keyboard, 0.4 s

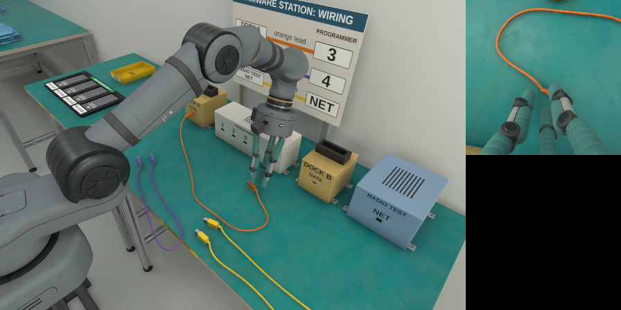R 72 571 588, -20 93 -32, -97 -23 -8, 23. Base. Camera 611, 0 64 77, 100 0 0

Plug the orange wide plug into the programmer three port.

> a4 f13 s2
